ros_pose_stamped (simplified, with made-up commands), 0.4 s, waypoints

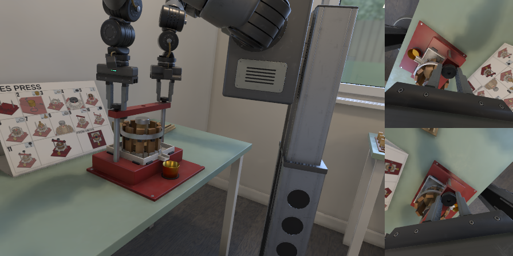R 384 -85 1005, 0 0 -100, -86 -52 0, 33. L 453 141 1004, 0 0 -100, 100 9 0, 33. Base. Camera 47 844 1174, 22 -94 -27, -96 -25 9
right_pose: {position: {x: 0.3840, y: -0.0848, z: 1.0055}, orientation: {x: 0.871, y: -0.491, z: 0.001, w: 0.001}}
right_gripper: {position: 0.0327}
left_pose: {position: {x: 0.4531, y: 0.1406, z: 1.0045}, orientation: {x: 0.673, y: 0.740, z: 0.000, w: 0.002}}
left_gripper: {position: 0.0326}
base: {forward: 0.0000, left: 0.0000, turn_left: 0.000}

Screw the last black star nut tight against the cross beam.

right_pose: {position: {x: 0.3840, y: -0.0838, z: 1.0053}, orientation: {x: 0.535, y: -0.845, z: 0.000, w: 0.002}}
right_gripper: {position: 0.0011}
left_pose: {position: {x: 0.4514, y: 0.1402, z: 1.0043}, orientation: {x: 0.945, y: 0.328, z: -0.001, w: 0.002}}
left_gripper: {position: 0.0000}
